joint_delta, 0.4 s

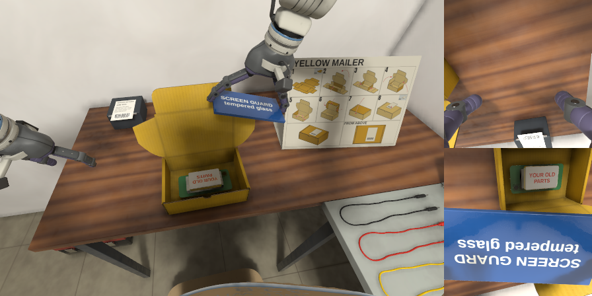R joints 124 24 -105 93 -70 25 80, 449 -145 1120, 16 24 -96, 8 96 25, 126, tips 0 -91 136, 0 90 136. L joints 121 47 -114 119 -68 2 57, 423 280 1039, 31 -9 -94, 24 97 -1, 80, tips 0 49 146, 0 -48 147. Torso joints 540. Base. Camera 95 -14 1406, 63 -12 -76, -19 -98 0

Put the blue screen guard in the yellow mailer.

R438286450435496474611500t500517509i500471512 L500501500501500500500501t500499500i500500500 B500500500
